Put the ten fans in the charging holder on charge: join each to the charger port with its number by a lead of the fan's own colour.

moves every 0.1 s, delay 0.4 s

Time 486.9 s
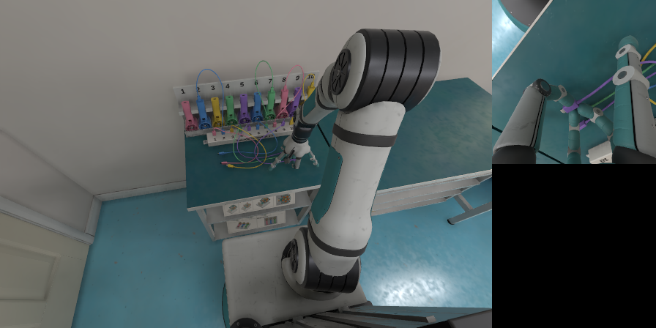C556 R552682377500600500492500600012t500487632i600468640m508512632r492512632l399467639e547541313 E490556

R509451517527517501500i496501503l501501501
R509465522525518504500i499500501
R509479523522517506500i502499498
R509486523519516507500
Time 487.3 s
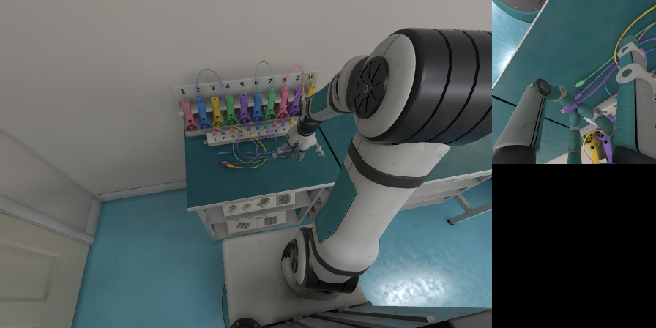C556 R553661379502597524499476597011t500487632i599468640m508511632r493512632l399467639e545533293 E490556

R507490518515512507500
R505494513511508506500
R504496510508506505500
R505496509507506504500
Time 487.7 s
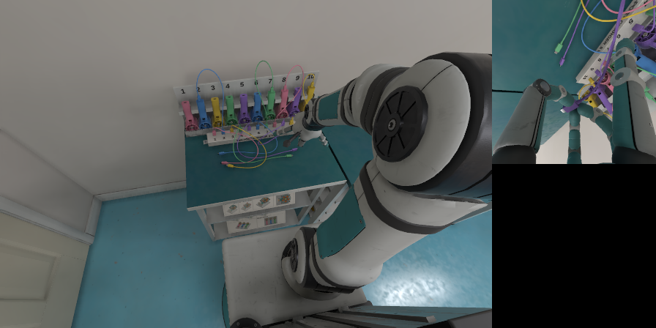C556 R557647390508583555526445579011t500487632i597468642m508511632r493512632l400468640e544530277 E490556

R505496509508505505500
R504496510508505505500r503489493
R504495510508505506500
R506495513510506508500
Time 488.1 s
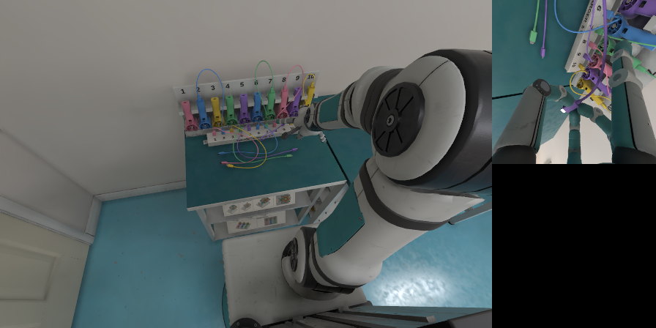C556 R559644396509574567540436566011t500487632i595469643m508511632r493512632l400468640e544530278 E490556

R508494520514509512500
R509492526518511517500
R510492530521511522500
R510494534523509527500
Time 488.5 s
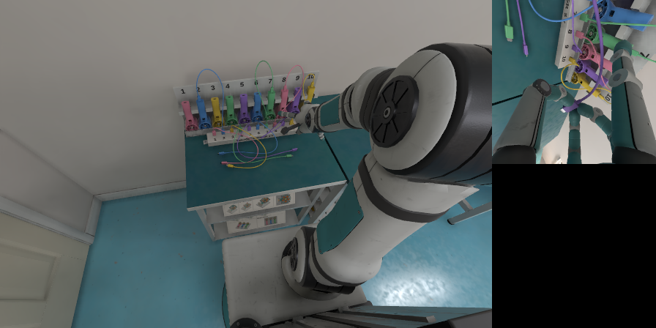C556 R561642401509566574551433554011t500487632i595469643m508511632r493512632l400468640e545530281 E490556

R509497537524507531500
R507500537523503533500m496490492r502489492
R505502536523500533500
R504504537522497533500t500512491m494491492r505491492
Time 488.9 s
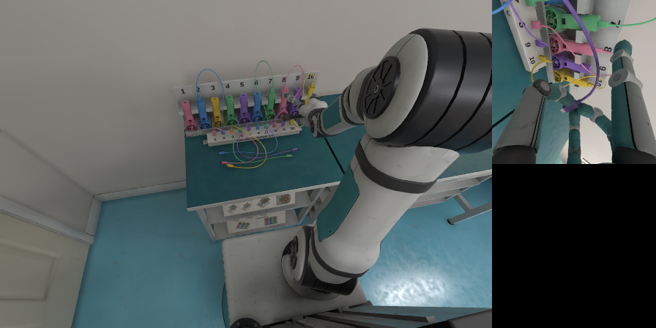C556 R565639414505545589576441525011t500487632i595469643m508511632r493512632l400468640e547532291 E490556

R502505535518495527500
R498505530510497514500
R496502521
R497500509501500500500
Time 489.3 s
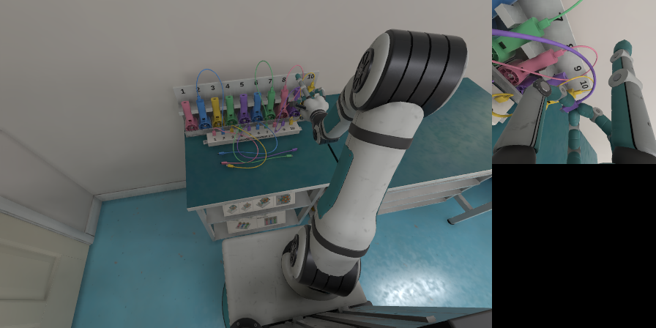C556 R567638431494513599598480508010t500487632i595469643m507511632r492511632l400468640e555542313 E490556

hold
hold
hold
hold
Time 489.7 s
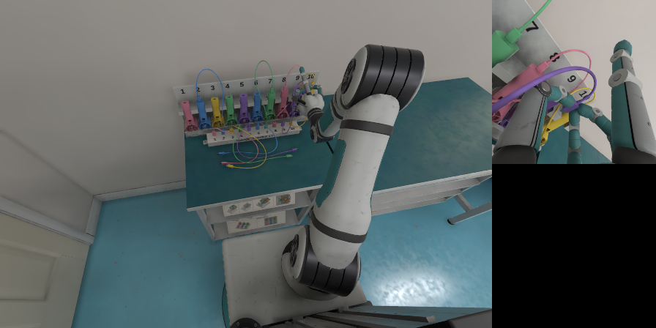C556 R566639442489498599599497511010t500488631i595469643m507511632r493511632l400468640e559553328 E490556

hold
R500499501
R499498508500498499500
R497498516500496499500
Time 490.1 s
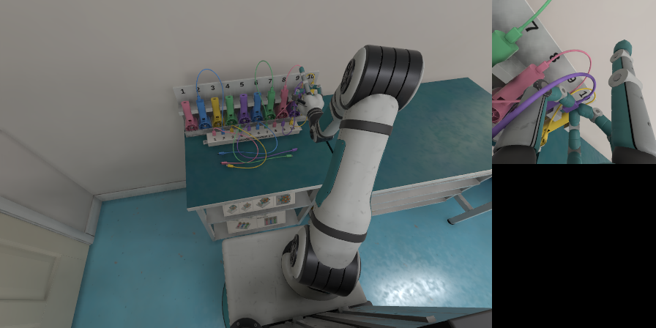C556 R566640442489498599599497511010t500488631i595469643m507511632r493511632l400468640e559554328 E490556

R496498521
R496499523
R496501519
R497503512
R498503506
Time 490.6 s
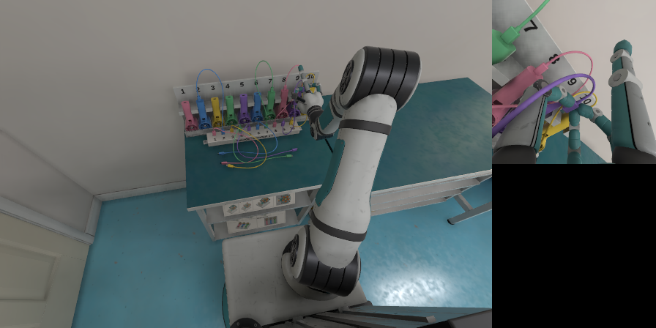C556 R565639446486498599599496513010t500488631i595469643m507511632r493511632l400468640e559555330 E490556

R500503502
R500503502
R501502502
R500501500
